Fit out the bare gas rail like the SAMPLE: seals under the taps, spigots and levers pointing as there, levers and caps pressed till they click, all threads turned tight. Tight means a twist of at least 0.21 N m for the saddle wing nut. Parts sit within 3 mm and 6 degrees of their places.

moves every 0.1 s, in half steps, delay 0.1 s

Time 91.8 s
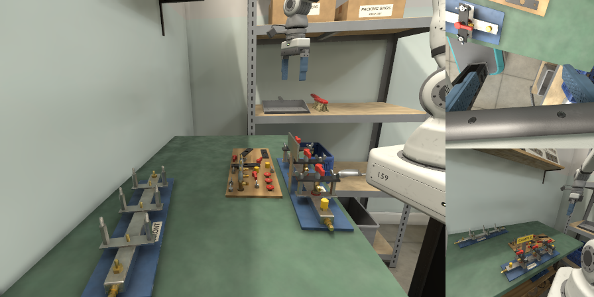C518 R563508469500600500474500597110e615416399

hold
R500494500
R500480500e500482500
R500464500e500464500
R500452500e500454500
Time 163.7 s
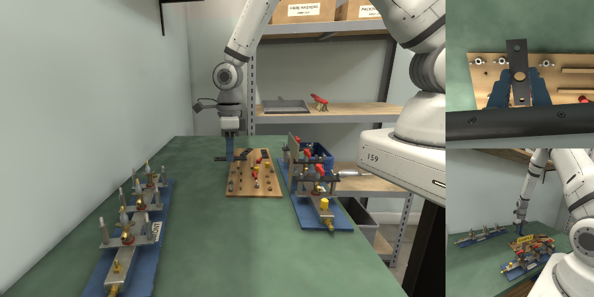C518 R502561410500600501498499600023e553425395

R445478409498496501500
R443480410
R443480410500496500500
R443482410
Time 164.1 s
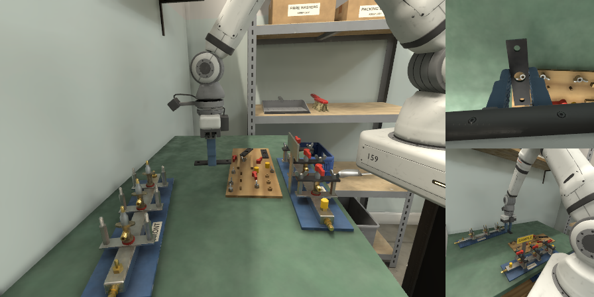C518 R490556390500600500496500600023e551426383

R443482410498496501500
R443484410498496501500
R443486410
R443488410500496500500
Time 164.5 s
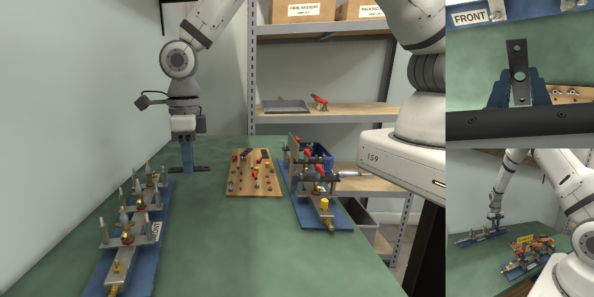C518 R478552371500600500493500600023e546430373

R442488409
R443490410498496501500
R451492420
R457496432500498500500
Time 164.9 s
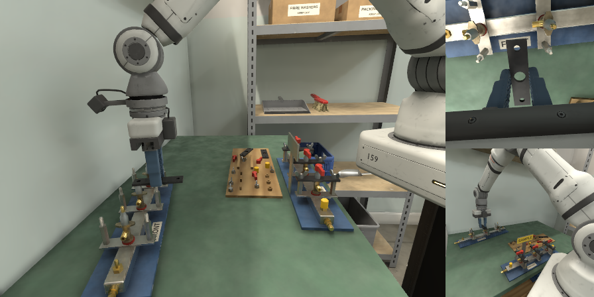C518 R465550352500600500490500600023e541437364

R465498446500498500500
R472502458
R482504471498498501500
R490504483
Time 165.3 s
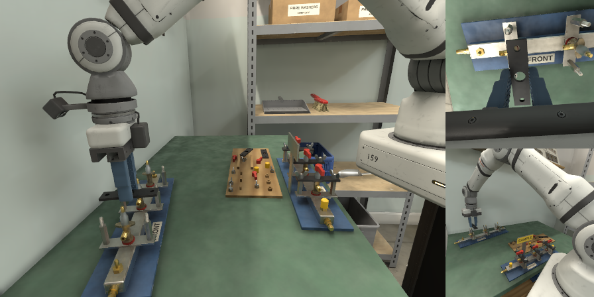C518 R458550340500600500489500599023e537445357

R495504491
hold
hold
hold
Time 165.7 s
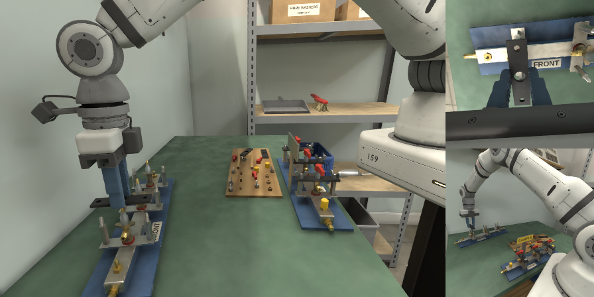C518 R456551337500600500488500599023e536447356

R500500500
R498504501
R497506499
R497506499
R497506499
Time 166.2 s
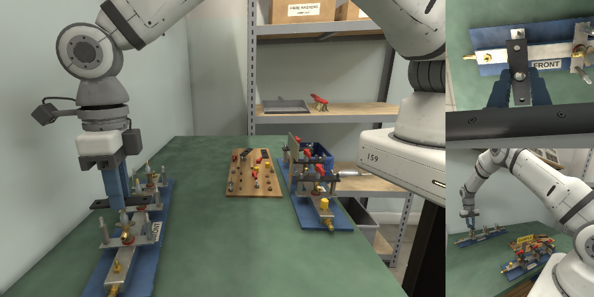C518 R456552337500600500488500599023e535447356

R498508501
R500508500
R500508500
R500510500
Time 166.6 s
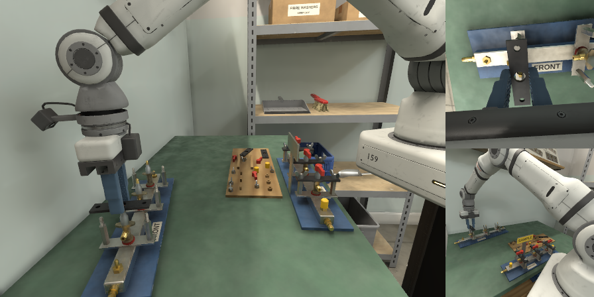C518 R455553337500600500488500599023e535449356

R500510500
R500510500
R502510499
R503510501
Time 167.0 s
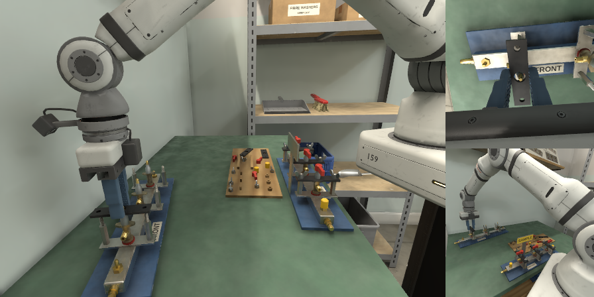C518 R455556337500600500488500599023e534450356

R501510502
R500510500
R500510500
R500510500
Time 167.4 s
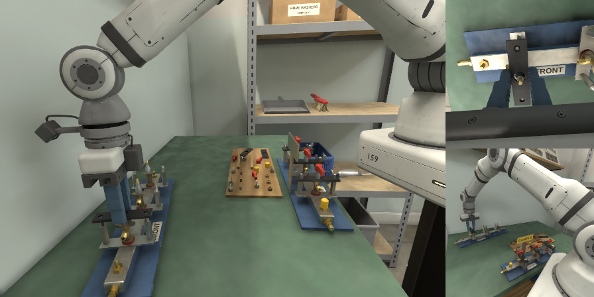C518 R455558337500600500488500599023e533451355

R500510500
R500508500
R500506500
R500506500
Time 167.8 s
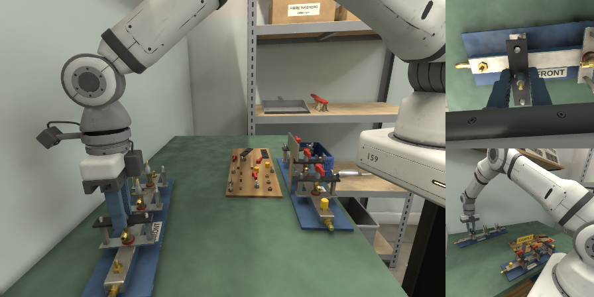C518 R455560337500600500488500599023e533452355

hold
R500502500
hold
hold
R500500500500500500510
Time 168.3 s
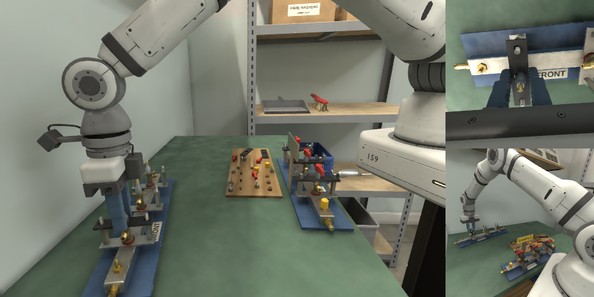C518 R455561337500600500488500599023e532453355

hold
hold
hold
hold
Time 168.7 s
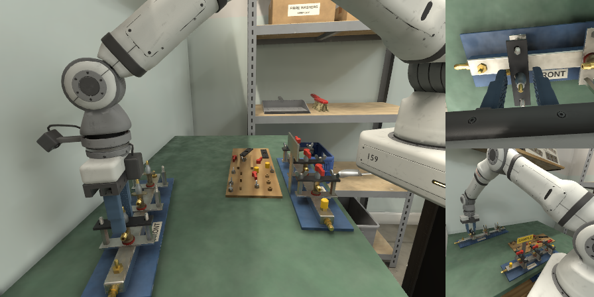C518 R455561337500600500488500599033e532453355

hold
R503492501
R503476501
R504456507500498500500
R508442518500494500500
R520448544500490500503
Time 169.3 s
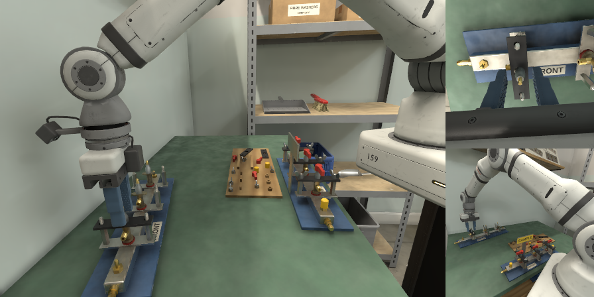C518 R456557337500600500488500599033e534450356

R537468575500484500500
R547486597500480500500
R550496602500480500500
R550500602502480499500
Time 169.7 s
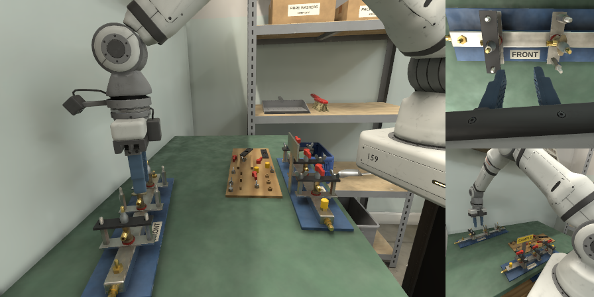C518 R462549352499600500477500597036e540439364

R550504602502480499500
R550506602502480499500
R549508601500480500500
R549510601500478500500
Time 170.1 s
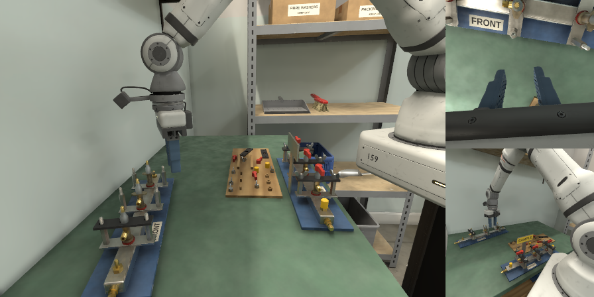C518 R473550373500600500463500593036e545431375

R548510602502480499500
R548510602502480499500
R548510602502480499500
R549512601502480499500
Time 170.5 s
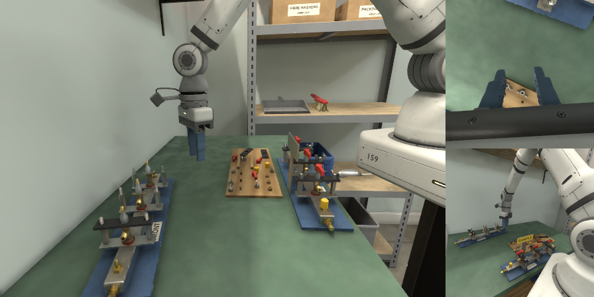C518 R484552395499600500449500586036e549427386

R549514601500480500500
R549514601500480500500
R549514601502480499500
R548516602502480499500
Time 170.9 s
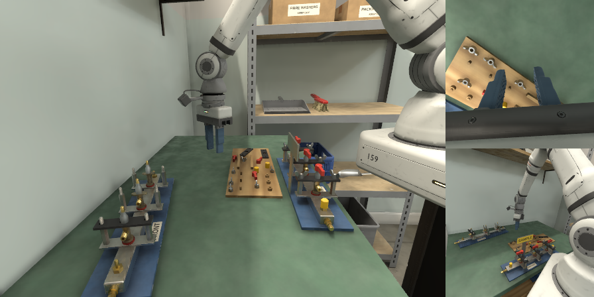C518 R494555417499600500436500577036e553426398

R547516600502478499500
R549518601500478500500
R549518601500480500500
R548520602502480499500
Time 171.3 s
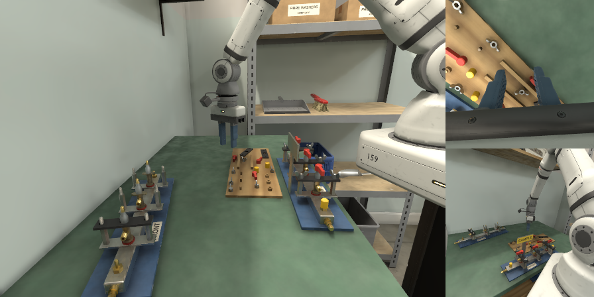C518 R505559438500600500425500566036e557428410

R547520600502480499500
R543520593502482499500
R539520581500484500500
R533518567500486500500
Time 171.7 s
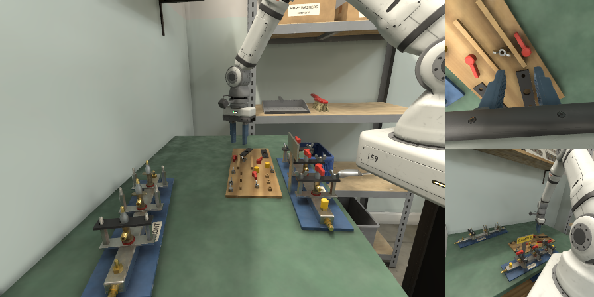C518 R515563460500600500416500555036e560432423

R527516552502488499500
R516512537502492499500
R511512524500496500500
R505510513501498502500
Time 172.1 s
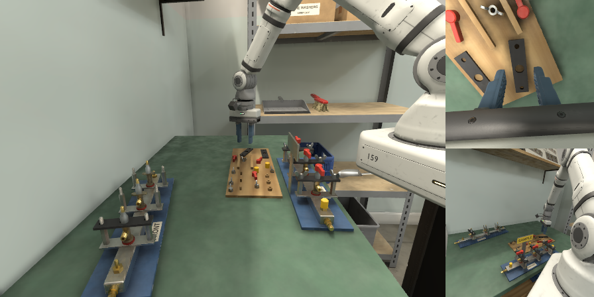C518 R521567471500600500412500547036e562435430

R502504508
R501502502
hold
hold
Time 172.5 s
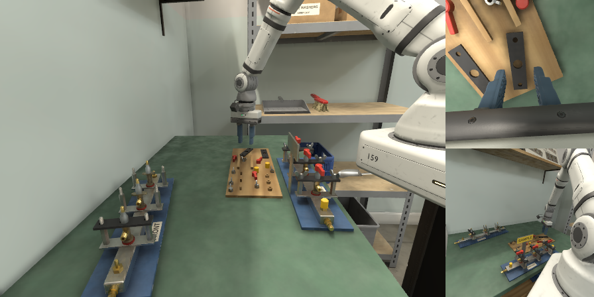C518 R522568473499600500411499546036e563436432

hold
R502506499499498498500
R502514499
R501524497
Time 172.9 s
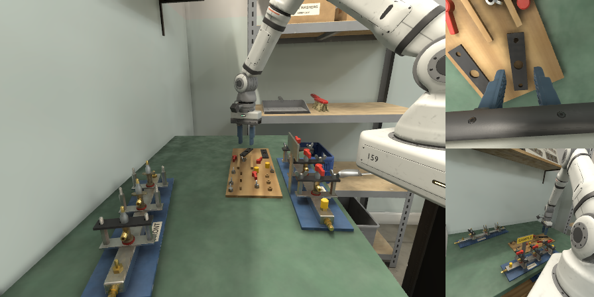C518 R522569473500600500411500545036e562437432

R503528496
R503526498
R503524501
R500518500
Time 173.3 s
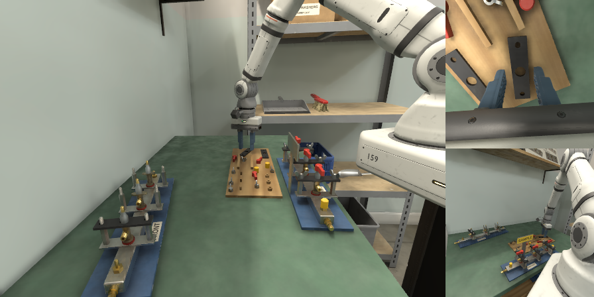C518 R522575473500600500411500545036e561440434

R498514501
R500508500
R500504500
hold
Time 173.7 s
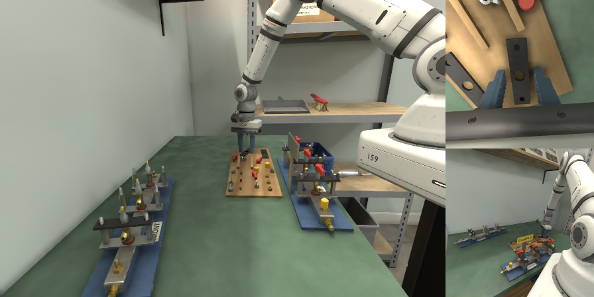C518 R522578473500600500411500545036e560442435

R500500500500500500464
hold
hold
hold
hold
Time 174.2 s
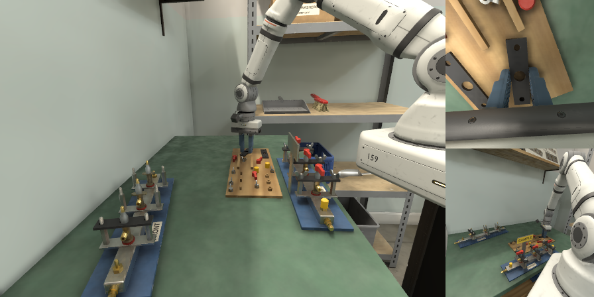C518 R522578473500600500411500545024e560442435

hold
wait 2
R499484498500502500500
R496468493500504500500
R484458472500508500500
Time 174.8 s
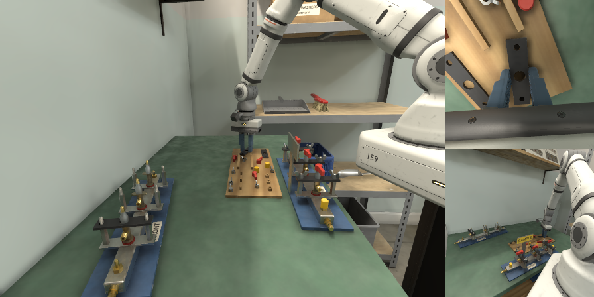C518 R522576473500600500411500546023e560441434

R470456450500514500500
R456460429500520500500
R446464416500522500500
R443468410500524500500
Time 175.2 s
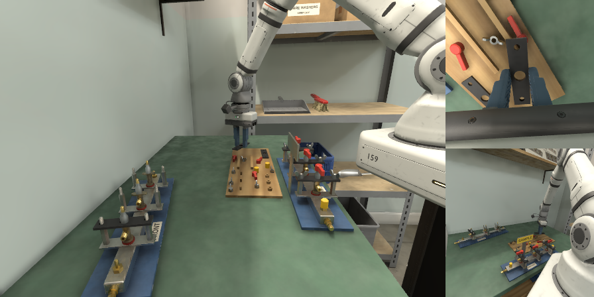C518 R515567461500600500417500556023e559435426

R445472409499524498500
R445474409499522498500
R442476409500522500500
R441478407498524501500
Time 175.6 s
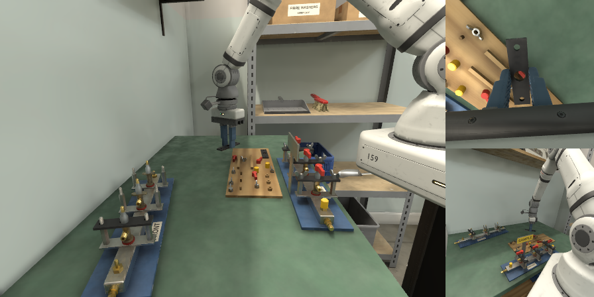C518 R502561441501600500428501570023e555431413

R442478409498524501500
R442480409500522500500
R441482407500522500500
R441482407500524500500
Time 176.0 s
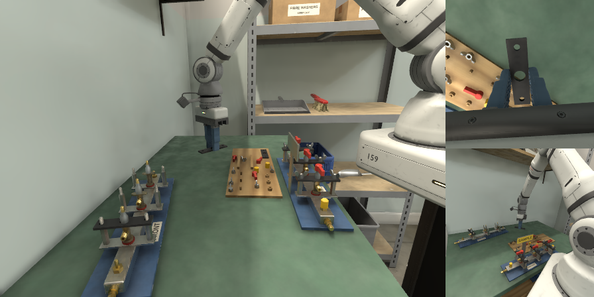C518 R489557421501600500441500581023e550430401

R442482409499524503500
R442484409499524503500
R441486407498522501500
R441486407500522500500
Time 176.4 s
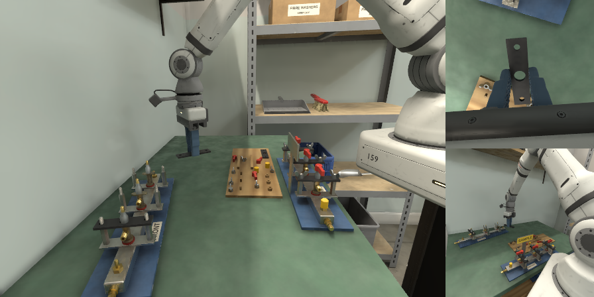C518 R477553402500600500457500590023e546432390

R441488407500524500500
R441488407500524500500
R442490409498522501500
R447492417498520501500
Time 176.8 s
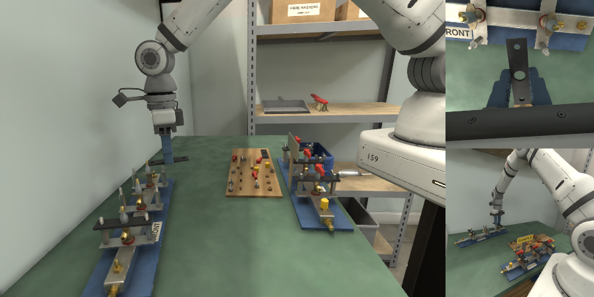C518 R464551382501600501473500596023e540437380

R456496429498518501500
R466500443500514500500
R474502457500510500500
R482502471500508500500
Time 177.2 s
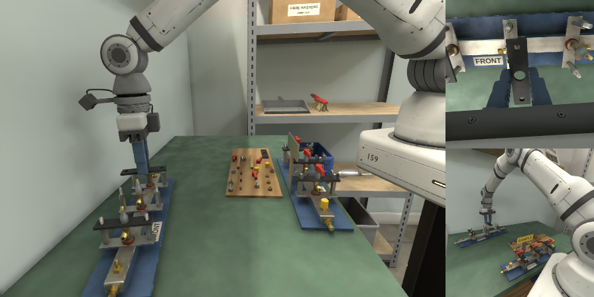C518 R455550367501600500485500599023e535444372

R488504482
R495504491499502503500
R499502498
R500500500
